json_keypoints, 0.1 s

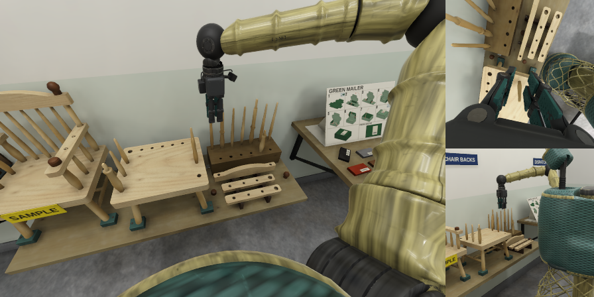R 635 -226 443, 0 0 -100, -99 17 0, 27. Base. Head -24 43. Camera 126 -34 779, 67 -29 -68, -40 -92 0
{"arm": {"points": [634.6, -226.0, 562.8, 657.9, -229.7, 442.8, 611.6, -221.6, 442.8]}, "base": [0.0, 0.0, 0.000], "head": [-0.415, 0.750]}

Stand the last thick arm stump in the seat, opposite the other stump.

{"arm": {"points": [643.6, -278.8, 556.8, 666.8, -283.3, 436.8, 620.5, -275.2, 436.8]}, "head": [-0.413, 0.749]}
